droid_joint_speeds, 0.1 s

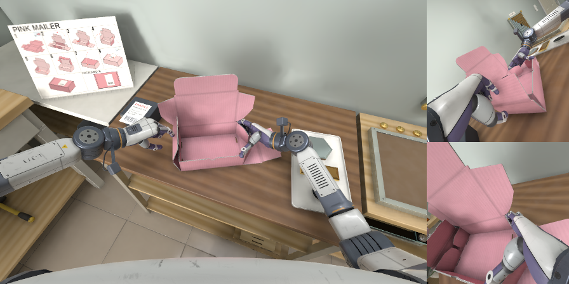R joints 15 21 -19 83 78 -48 19, 561 -79 57, -12 90 -42, 99 6 -16, 96, tips 15 -36 106, 21 130 107, 4 131 108, -12 131 104, -31 125 83. L joints 41 62 -70 103 -48 15 105, 520 162 107, 29 -42 -86, -46 72 -51, 28, tips 15 -17 124, 15 -77 125, 6 -44 74, -10 -40 66, -21 -39 60. Torso joints 776. Base. Head 0 55. Camera 121 0 657, 58 0 -81, 0 -100 0

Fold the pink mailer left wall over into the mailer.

[0.00, 0.00, 0.00, -0.01, 0.00, 0.00, 0.00, 0.00, 0.000, 0.000, 0.000, 0.000, 0.000, 0.000, 0.000, 0.000, 0.000, 0.000, 0.000, 0.000, 0.000, 0.000, 0.000, -0.03, -0.33, 0.03, -0.14, -0.21, 0.09, -0.48, 0.71, 0.000, 0.000, 0.000, 0.000, 0.000, 0.000, 0.000, 0.000, 0.000, 0.000, 0.000, 0.000, 0.000, 0.000, 0.000, 0.000, 0.000, 0.000, 0.00, 0.00, 0.00]
